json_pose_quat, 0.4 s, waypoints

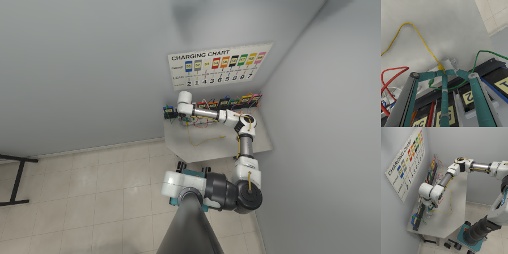R 466 129 79, 0 0 -100, 66 75 0, 1, tips 0 -5 200, 6 4 200, -6 5 201. Base. Camera 39 8 1077, 35 7 -93, 20 -98 0
{"arm": {"position": [0.466, 0.129, 0.079], "rotation": [0.002, -0.355, -0.935, 0.001], "gripper": 0.001, "thumb": [0.000, -0.005, 0.200], "index": [0.006, 0.004, 0.200], "middle": [-0.006, 0.005, 0.201]}, "base": [0.000, 0.000, 0.000]}

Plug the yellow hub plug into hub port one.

{"arm": {"position": [0.467, 0.129, 0.079], "rotation": [0.001, -0.355, -0.935, 0.001], "gripper": 0.008, "thumb": [0.000, 0.009, 0.195], "index": [-0.009, -0.006, 0.193], "middle": [0.010, -0.006, 0.193]}}
